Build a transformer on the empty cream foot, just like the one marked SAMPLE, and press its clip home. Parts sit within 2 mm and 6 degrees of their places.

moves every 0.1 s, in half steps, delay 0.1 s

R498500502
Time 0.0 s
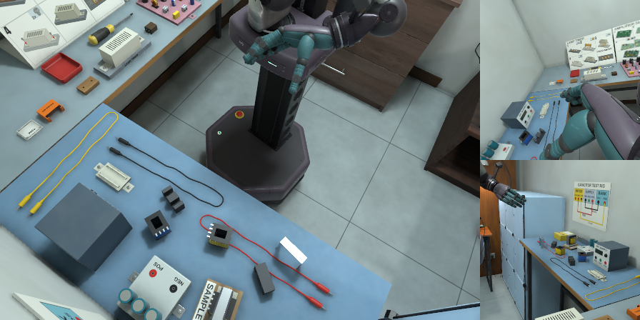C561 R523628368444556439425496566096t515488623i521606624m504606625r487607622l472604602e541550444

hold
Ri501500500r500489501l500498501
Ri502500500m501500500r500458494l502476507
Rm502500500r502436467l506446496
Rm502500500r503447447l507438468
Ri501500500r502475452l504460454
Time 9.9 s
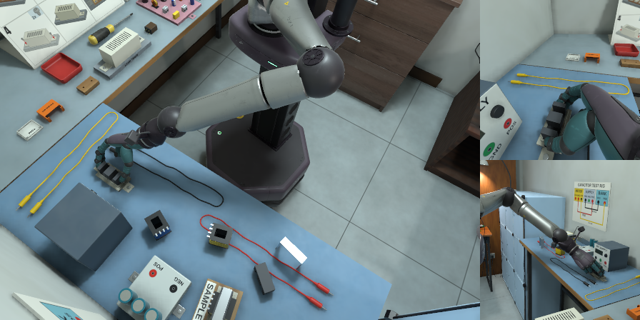C561 R426704348464577447417499556059t516509625i524583625m506583625r490543556l478542551e547625367

hold
Rt500513499i499494500m500494499
R500500504t499500500i500499500m500499500
Rt500498500i500502500m500502500
R500496504t500496500i500504500m500504500
R505478510t500492500i500510500m500510500r500499502l500499501
R509458515500498500500t499492500m500509500r500500504l501498505
R515444515502488500500t499495500m500506500r500499504l501499504
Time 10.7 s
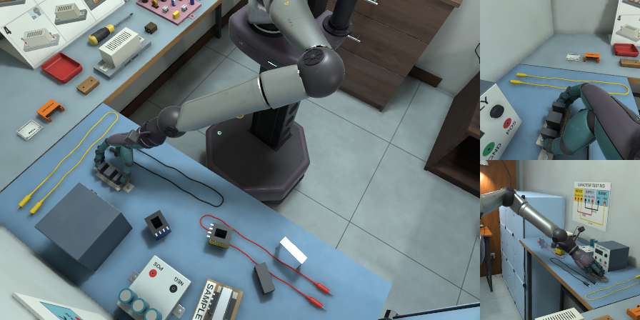C561 R426704349464577447417499556069t517504625i524588626m506588626r490543556l478541551e547625367

R521440508502474498500t499499500i500501500r501497504l501498504
R532444493504462498500r501498504l501499504
R540450479504452498500r500499504l500499504
R552460468504448500500r500501503
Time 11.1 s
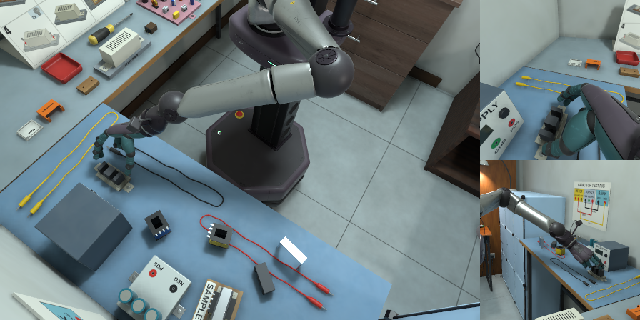C561 R429695350470578445412500547080t516499625i524594626m506594626r490540562l479539556e554627368

R555468462502446500500r500500502
R559474459502446500500r500500502l501500501
R559478459504446500500
R559482459504446500500
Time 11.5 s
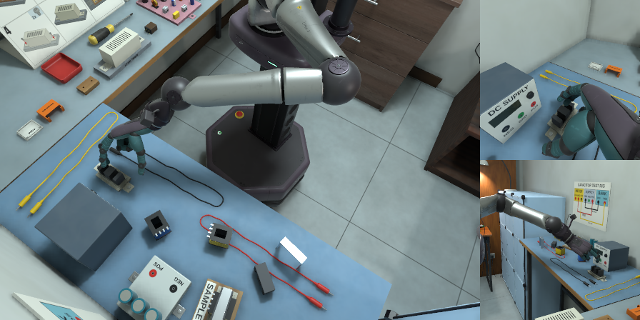C561 R438690344487580441402499520079t515499625i524594626m506594626r490540565l478539559e559634369

R559484459504446500500
R559488457504446500500
R559488457504448500500
R559488457504448500500e498508498
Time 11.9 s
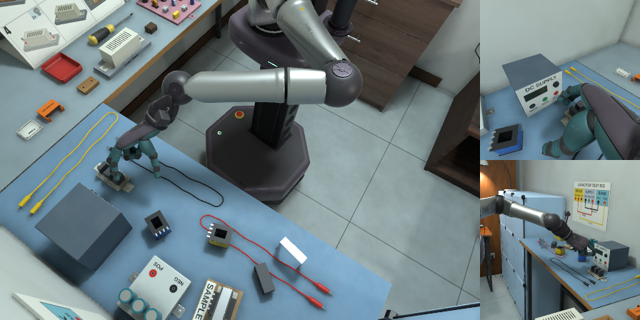C561 R448687337505581442400499491079t515499625i524594626m506594626r490540566l479539559e561636369

R561490457504448500500
R559492457504446502500
R559492455504446502500
R561494455504446502500
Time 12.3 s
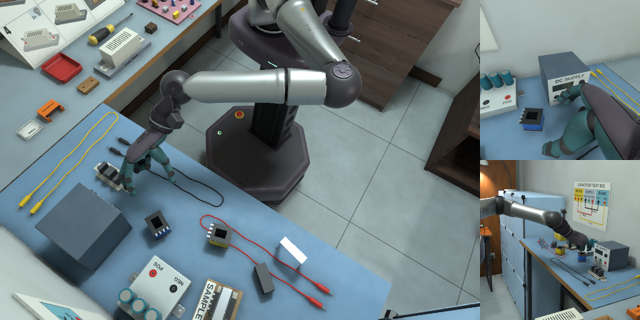C561 R459686330520583448407500463079t515499625i524594626m506594626r490540566l479539559e560637369

R560494453504446502500e492502497
R563496455504448502500e492506497
R563496455504448504500e492508497
R562498453504448504500e490504497
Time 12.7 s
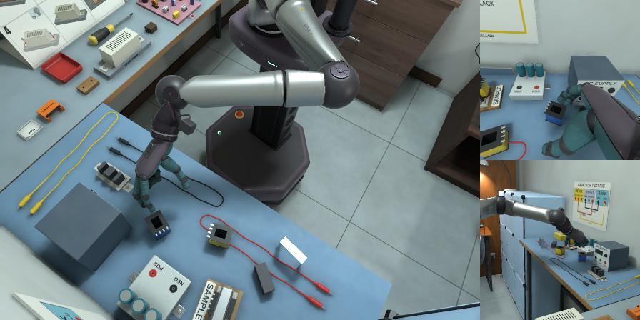C561 R469686323533584458421500438079t515499625i524594626m506594626r490540566l479539559e559637369

R562498453502446504500e488502495
R562502453502446504500e490506497
R563504455502448504500e486506495
R561506457502448504500e488510497
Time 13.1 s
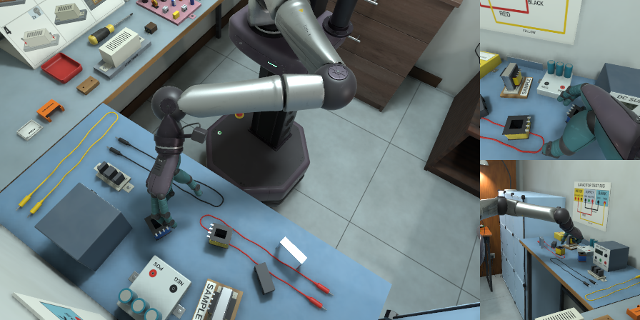C561 R479686316542586471442500418079t515499625i524594626m506594626r490540566l479539559e558637368

R557510461502452502500e482514495
R546516472500460502500e488514497
R535522481500470502500
R519518492
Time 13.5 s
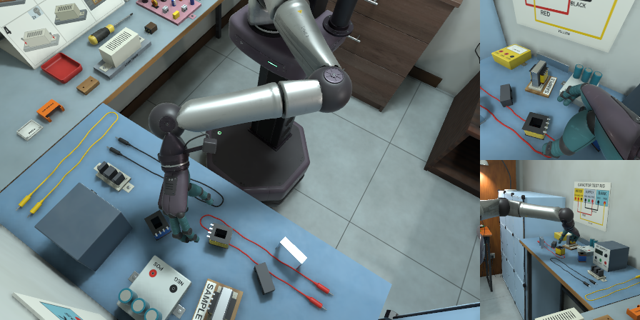C561 R488687309546587484466501406079t515499625i524594626m506594626r490540566l479539559e556639368

R510508497
hold
hold
hold
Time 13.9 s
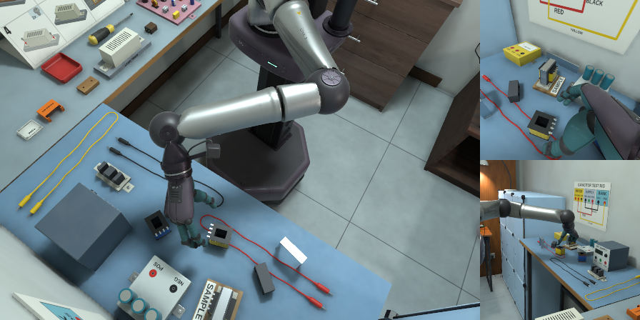C561 R491690308547587487473500404079t515499625i524594626m506594626r490540566l479539559e555640368

hold
hold
R500498502
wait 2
R506512500t500504500i500496500m500495500
R514528499
R522544496i500496500m500495500
R526550496t499503500i500496500m500495500e517532507
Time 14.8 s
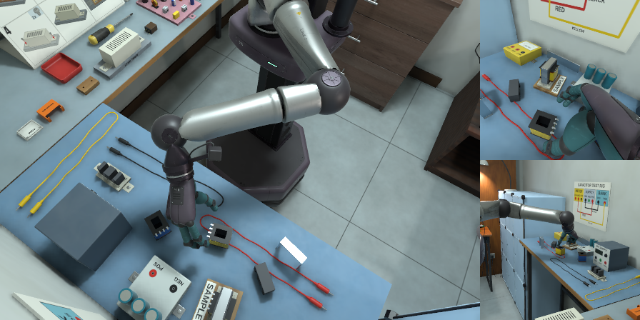C561 R492692308547587487473500404072t516503625i524590626m506590626r490540566l479539559e556641368

R526550494t499503500i500496500m500495500
R526546496t500503500i500496500m500495500
R518532497t500503500i500496500m500495500
Rt500503500i500496500m500495500
